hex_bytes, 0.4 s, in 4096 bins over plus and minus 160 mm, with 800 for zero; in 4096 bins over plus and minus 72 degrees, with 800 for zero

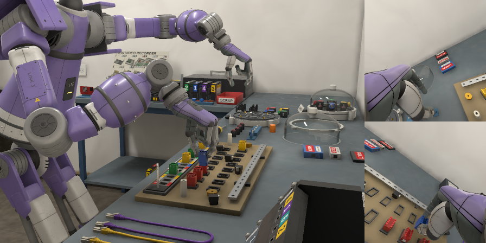R 54 289 977, 5 100 -2, 94 -6 -34, 6, tips 15 30 124, 16 60 125, 7 44 66, -10 41 58. L 198 165 1408, 0 100 0, -100 0 8, 19, tips 15 -23 125, 15 -70 125, 6 -43 74, -10 -40 66. Base. Camera 384, 0 21 98, 100 0 0

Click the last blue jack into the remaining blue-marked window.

B644E07D87FA8027F1FFF8008008008008008008018017E28008087F2800800800800800800CD0800800800800800800800800800800800800800800800
